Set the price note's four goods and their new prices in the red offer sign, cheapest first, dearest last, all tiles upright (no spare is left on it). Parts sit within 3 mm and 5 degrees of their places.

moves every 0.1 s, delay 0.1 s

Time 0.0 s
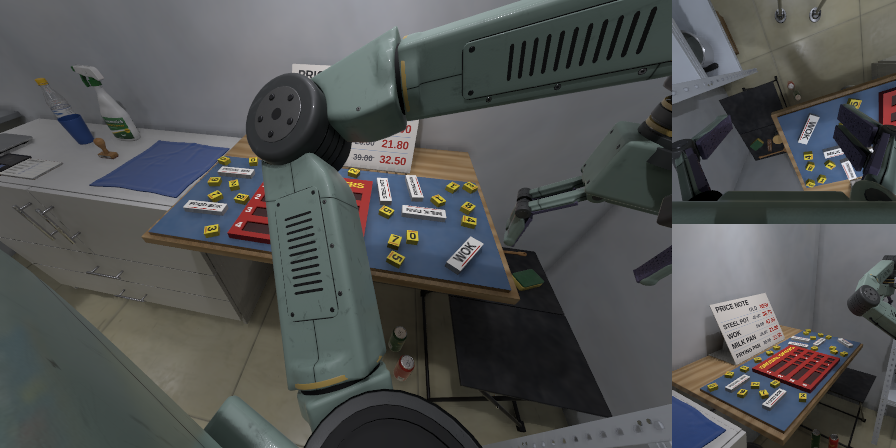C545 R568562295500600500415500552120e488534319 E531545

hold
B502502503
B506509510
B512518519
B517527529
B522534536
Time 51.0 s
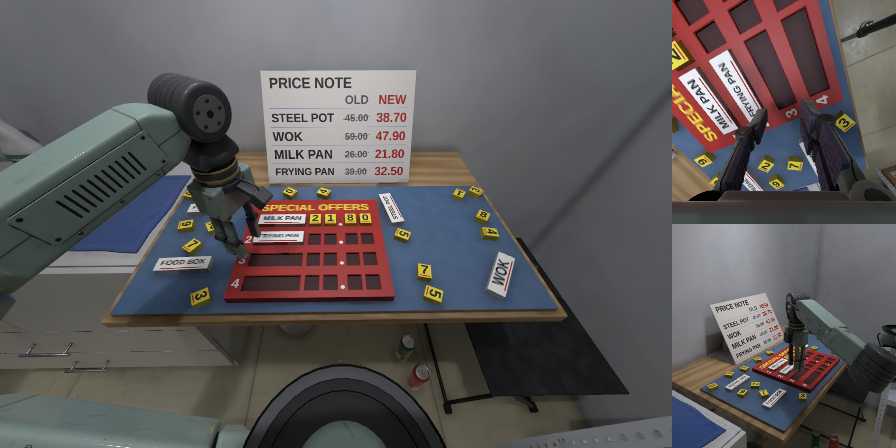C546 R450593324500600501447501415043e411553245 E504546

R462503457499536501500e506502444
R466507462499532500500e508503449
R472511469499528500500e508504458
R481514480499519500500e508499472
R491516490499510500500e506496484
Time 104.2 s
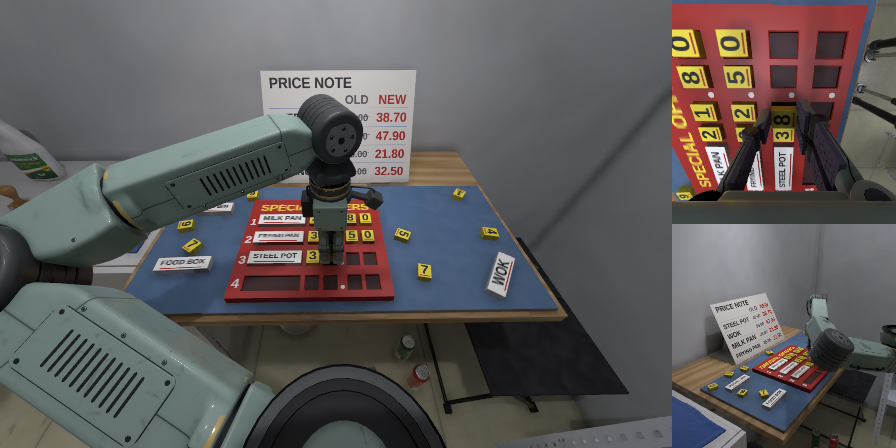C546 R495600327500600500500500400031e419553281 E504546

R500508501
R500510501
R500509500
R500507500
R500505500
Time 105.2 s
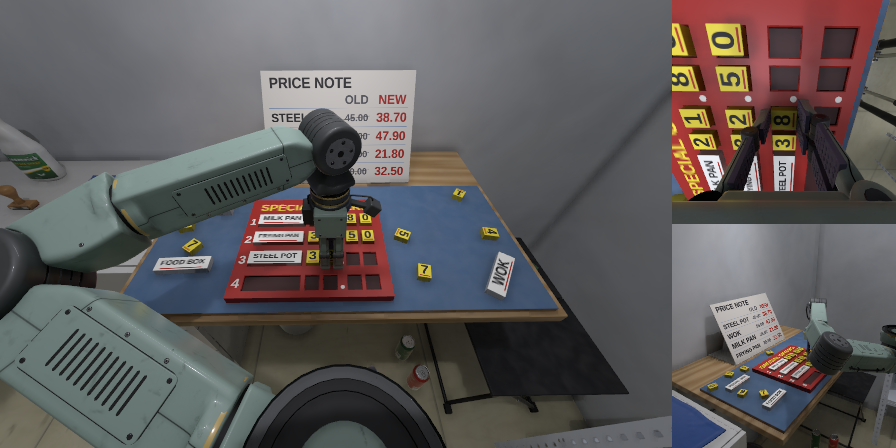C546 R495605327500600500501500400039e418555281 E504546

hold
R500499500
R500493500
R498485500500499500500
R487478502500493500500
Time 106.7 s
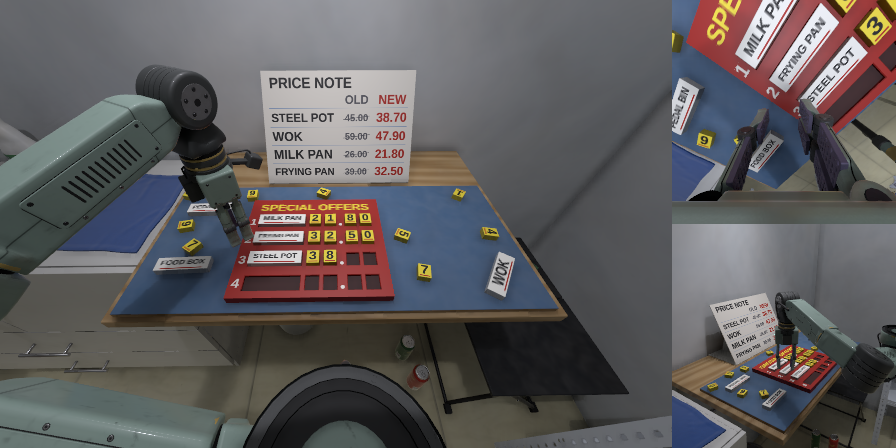C546 R441593336501600500566499425039e411555254 E504546

R440505509500478501500
R448509508500481501500
R460513507501485501500
R477516504501491501500
R492516502
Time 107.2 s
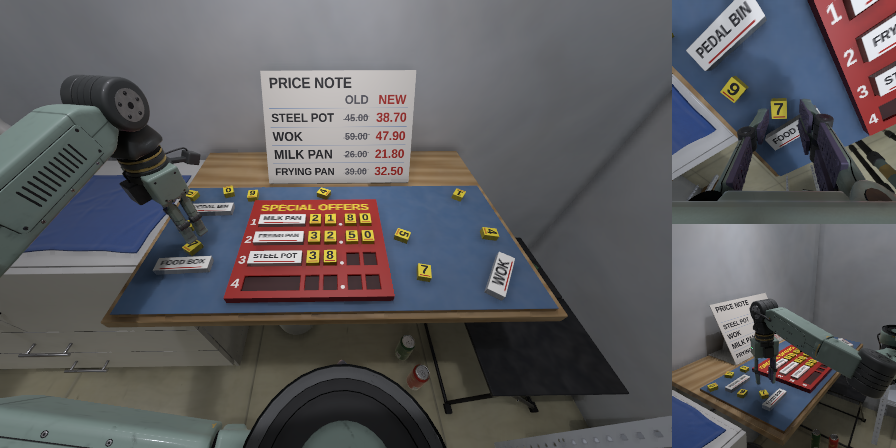C546 R419597339501600500584499446039e410557252 E504546

R500513501
R501509501
hold
hold
hold
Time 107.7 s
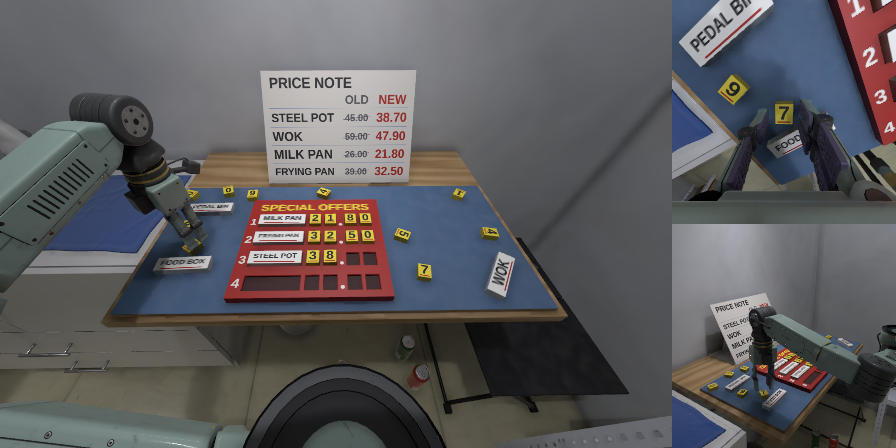C546 R418602340500600500585500447039e410559251 E504546

R501506500
R501512501500501500500
R500515501
R500512501
R500508500
hold
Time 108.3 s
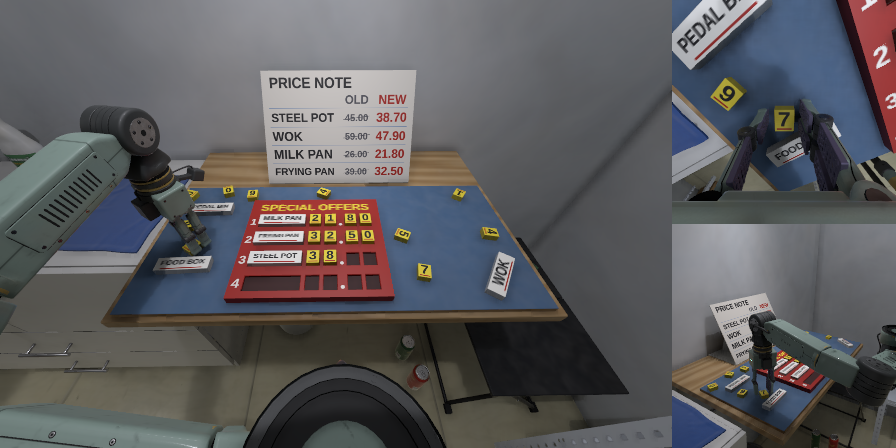C546 R418607340500600500585500447039e409562251 E504546

hold
hold
R500499500500500500462
hold
R500500500
hold
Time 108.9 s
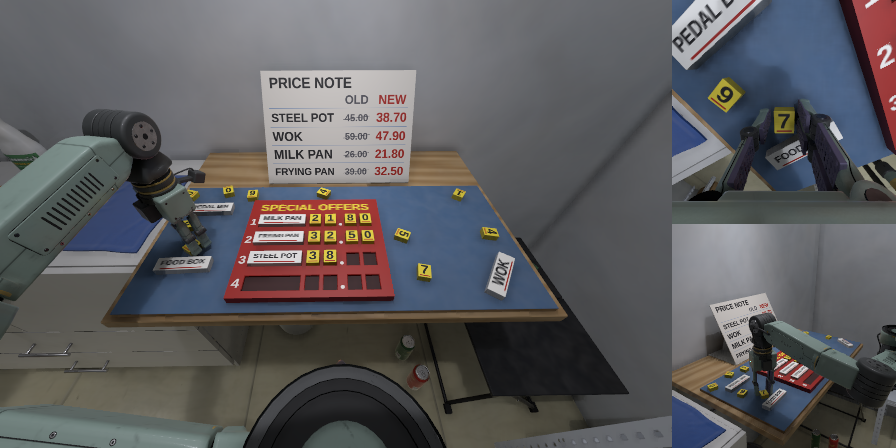C546 R418607340500600500585500447031e409562251 E504546

hold
hold
R500495500
R500485500
R507475499500499500500
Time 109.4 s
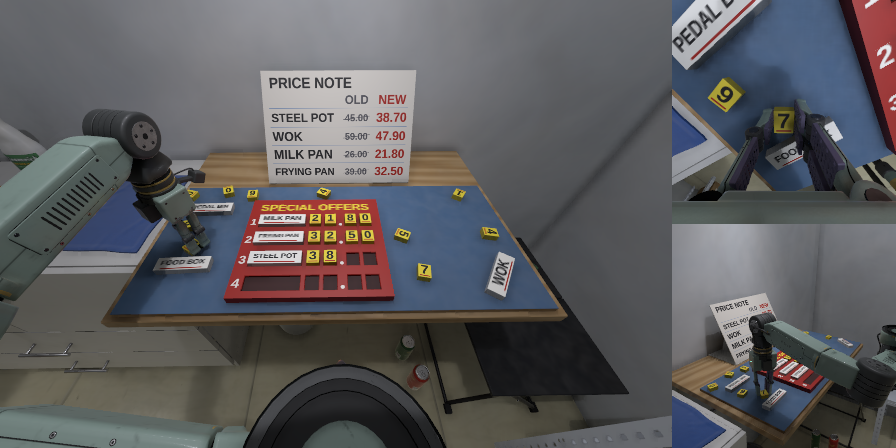C546 R418606340500600500585500447025e409561251 E504546

R519470498500495500500
R533473497500492500500
R548480495499491500500
R557488494499490500500
R560495494500489499500
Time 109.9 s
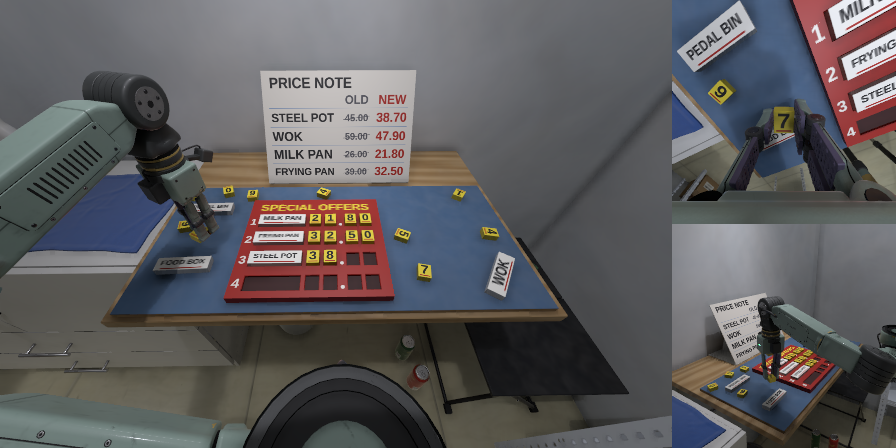C546 R431594338500600500589500455025e411554252 E504546

R561499493500489499500
R562500493500489499500
R562500493500489499500
R562500494500489498500e507492525
R561500494500489498500e508495530
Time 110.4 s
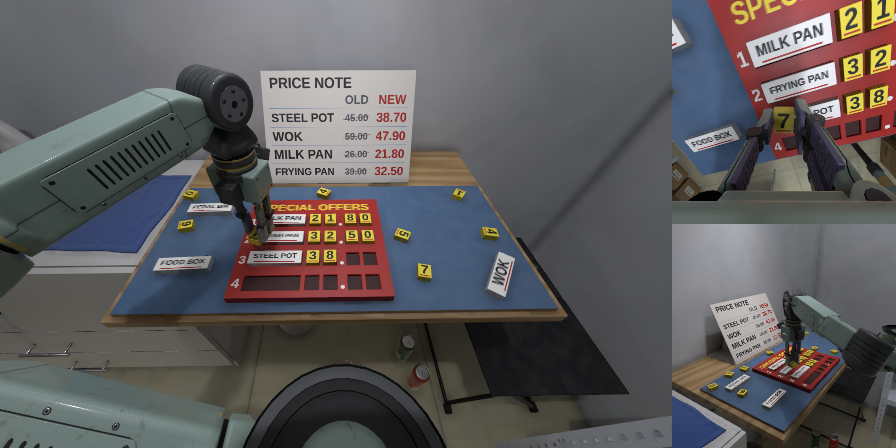C546 R464593334499600500597501475025e416544261 E504546

R561500494500490499500e509498536
R561501494500490499500e512498540
R563502493500489499500e514505548
R557504494500490499500e517502544
R548506495500491499500e518499537
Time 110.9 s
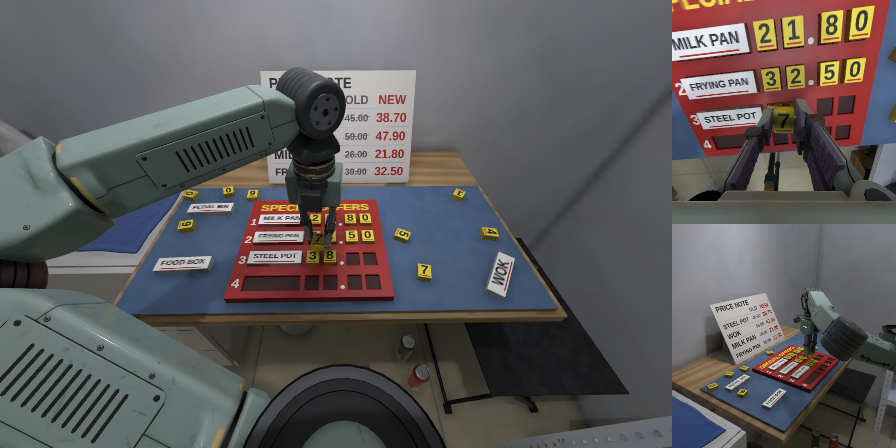C546 R492593331499600500600501491025e421544277 E504546

R532509497500494499500e511507528
R515513499e502517519
R503514500e498516509
R499511500
R500506500
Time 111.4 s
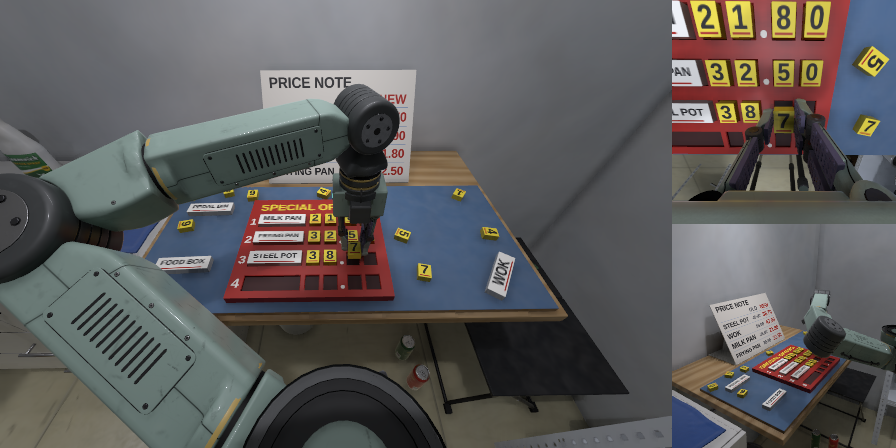C546 R507598329500600500600500500025e426548290 E504546

hold
hold
hold
R499504500500499500500
R499508500
R500510500
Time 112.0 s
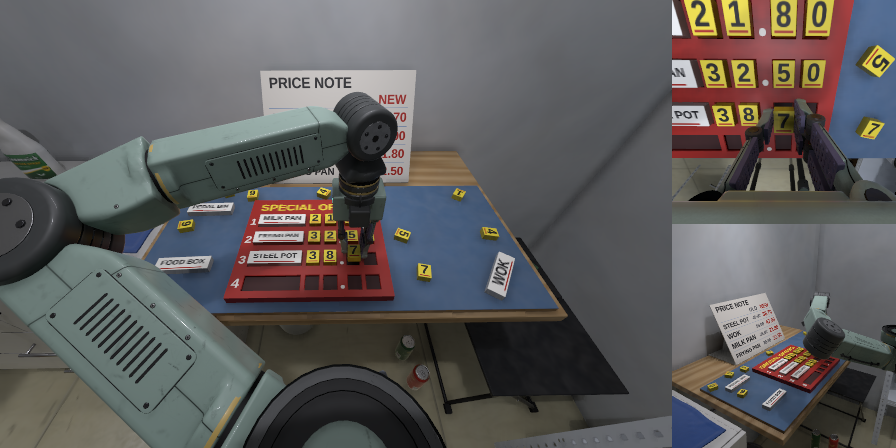C546 R506600329500600501600500500025e425549290 E504546

R500509500
R500507500
R500505500
hold
hold
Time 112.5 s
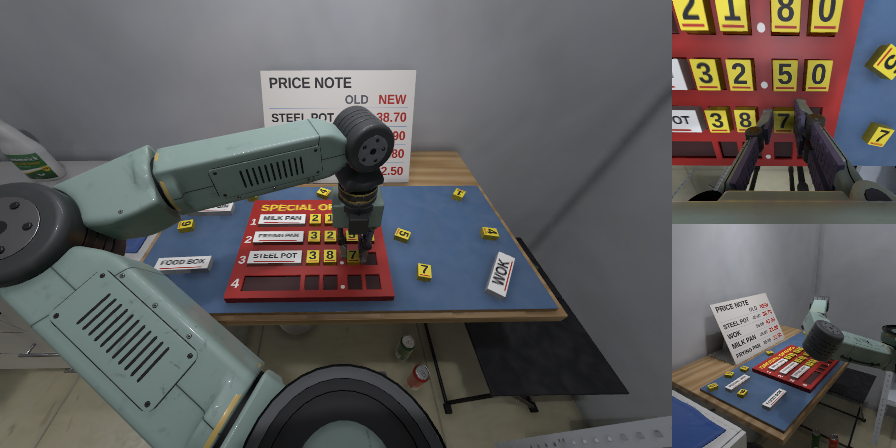C546 R506604329500600501600500501025e425550290 E504546

R500501500500500500511
hold
hold
R500500500
R500496500
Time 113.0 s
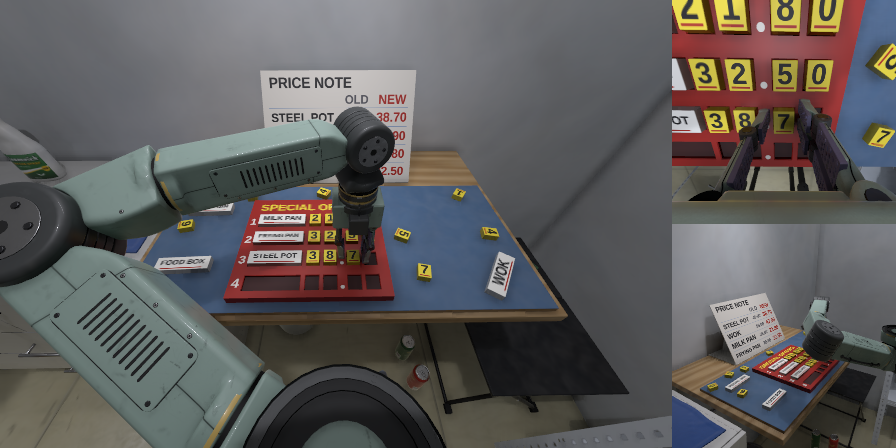C546 R506605329500600500600500501037e425550290 E504546

R500489500
R493481504500501500500
R481476509500502500500
R465476517500503500500
R453483523500504500500
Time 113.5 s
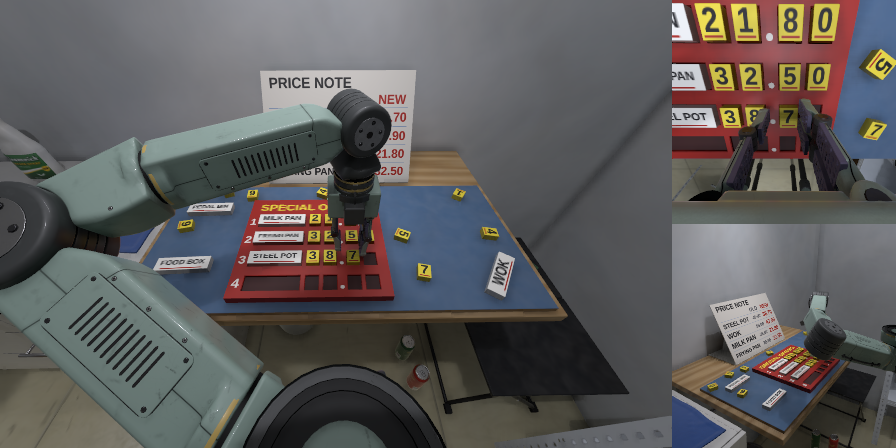C546 R503598331500600501600500499037e424549288 E504546

R446491527499504500500
R443497529500504501500e489508482
R442500529500504501500e493498481
R440500529500505501500e494500485
R441500529500505501500e495505492
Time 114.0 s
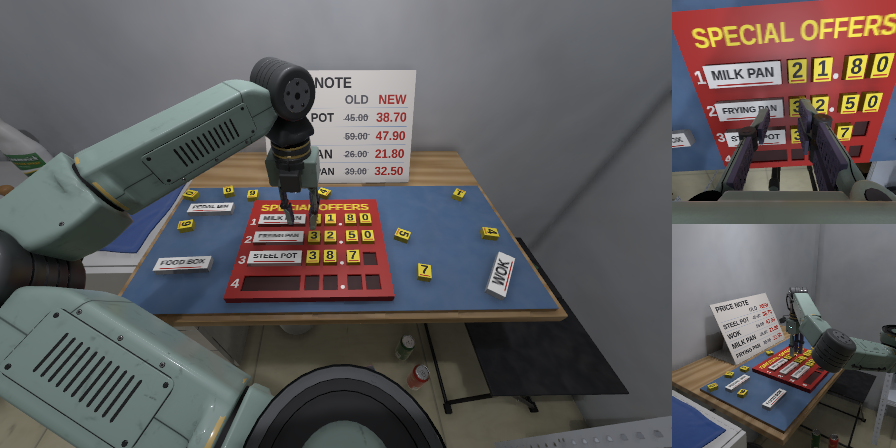C546 R474593346501600500600499492037e417552277 E504546

R441501530501505501500
R441501530501504501500e499502499
R442501529501504501500e503493502
R442500530501504501500e505492507
R441500530501505501500
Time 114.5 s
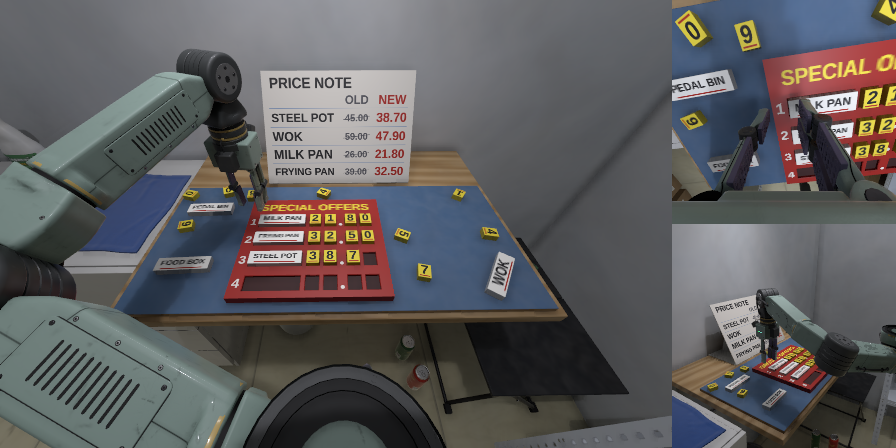C546 R444593361501600500599499484037e418553278 E504546

R441500530501505501500
R442501529501505502500
R443501530501504502500
R441503531501504502500
R447507528500504502500
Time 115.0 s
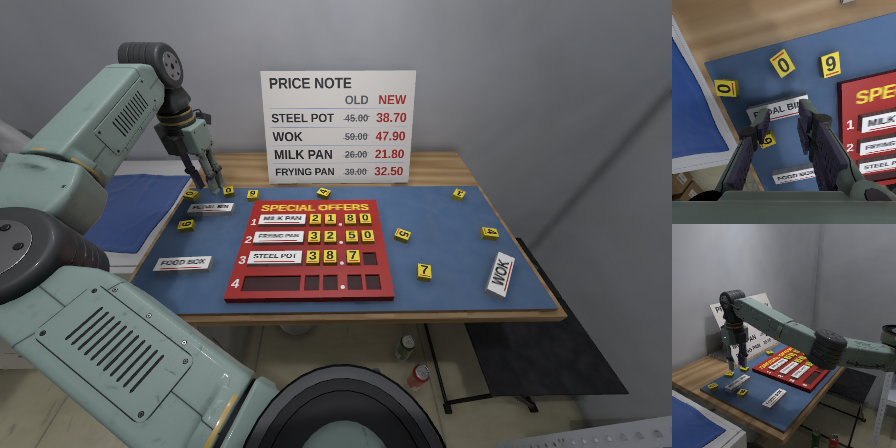C546 R415593376502600500597498476037e424555291 E504546

R456512523500504502500
R471515516501503502500
R486516508
R496514503
R499510501
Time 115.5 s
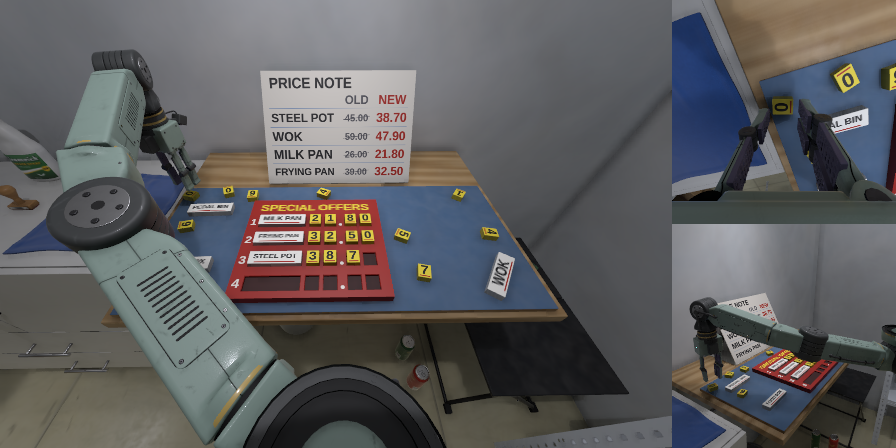C546 R399600384501600500596499471037e430559302 E504546

R500506501
hold
hold
hold
R501506501500501500506
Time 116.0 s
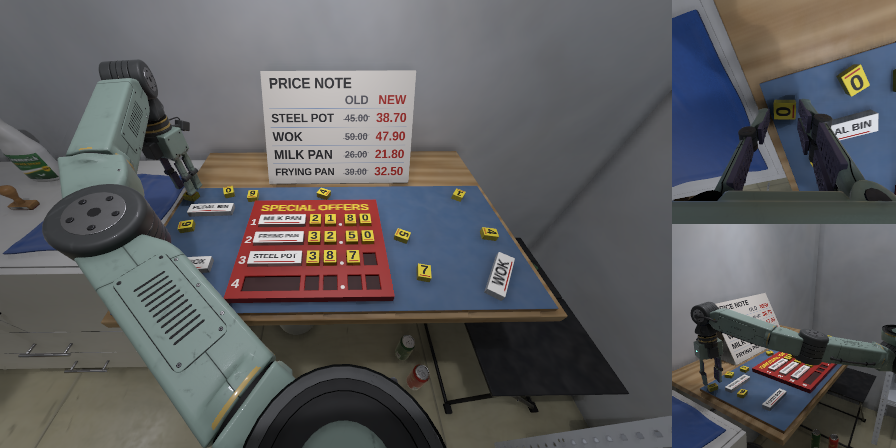C546 R399602384500600500596500471037e429559301 E504546

R502511501
R502515501
R501513500
R500508500
hold
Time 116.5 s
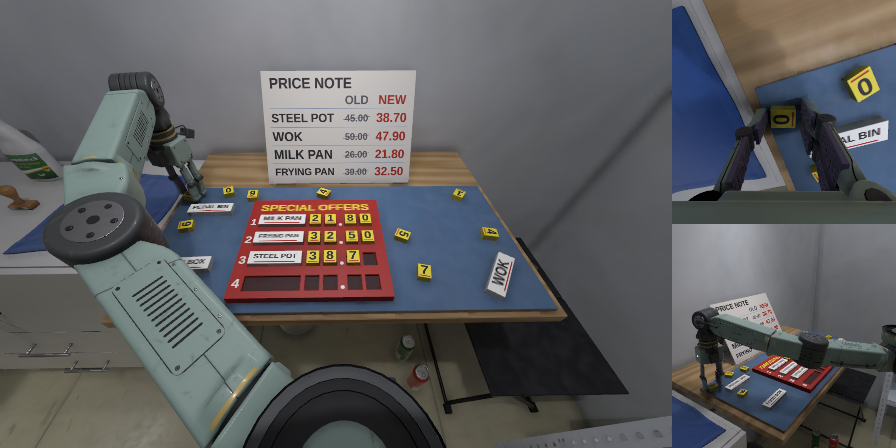C546 R399607385500600500596500471043e428562300 E504546

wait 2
R499500500500500500460
R499500500500500500460
R500500500500500500460
R501500500500501500463
hold
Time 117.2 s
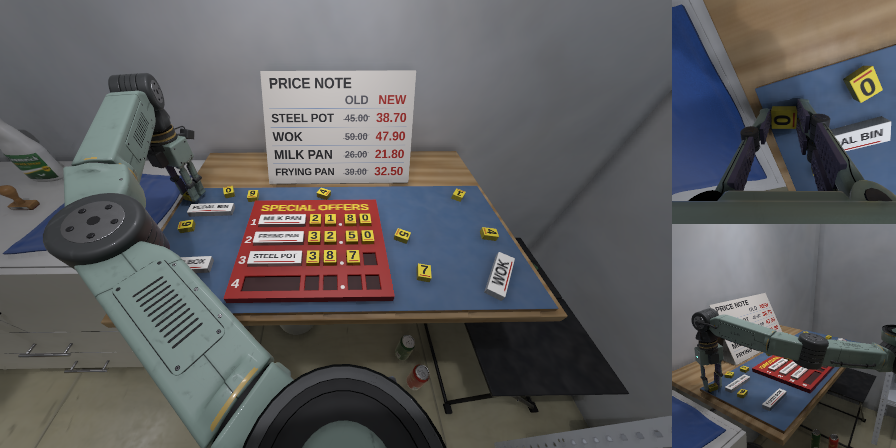C546 R399608385500600500596500471032e428562300 E504546

hold
R499494500
R499484500
R506475497500502500500
R518470492500507500500
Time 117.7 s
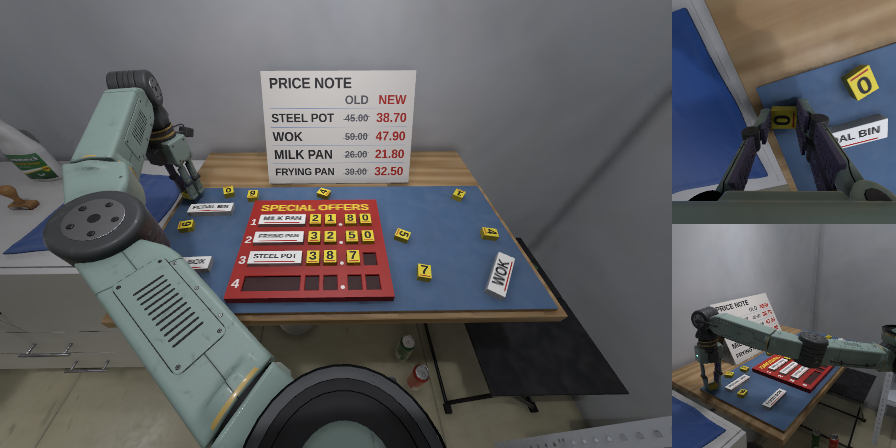C546 R399605385500600500595500470031e429561301 E504546

R532473485500512500500
R545479479500515499500
R554488474499517499500
R557495473499517499500
R557499472499517499500
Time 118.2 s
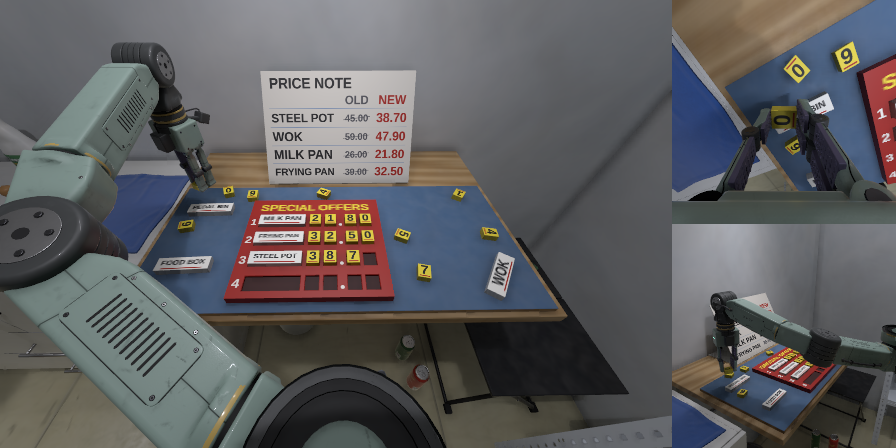C546 R416593377499600501587501451031e422554289 E504546

R558500472499518498500
R558500472499518499500
R557500473499517499500
R557500473499517499500
R557500474499517499500
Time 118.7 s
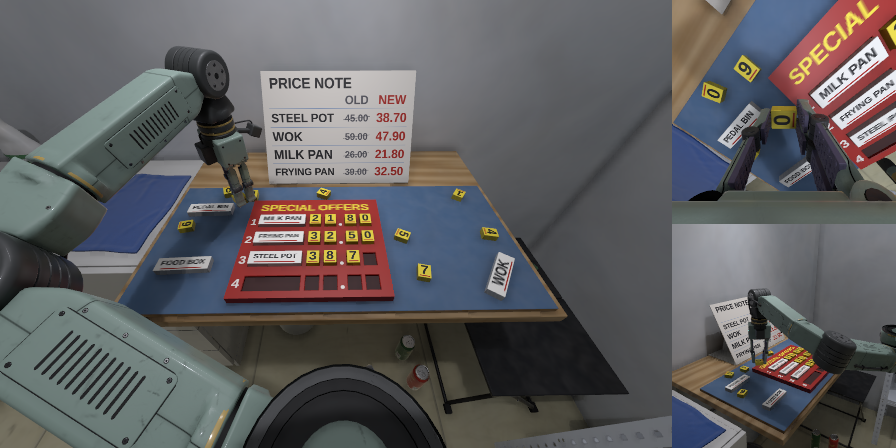C546 R448593361499600501566501425031e417553278 E504546

R559501473499517499500
R558501473499517499500
R558500473499518499500
R558499473499517499500
R559500473499517499500
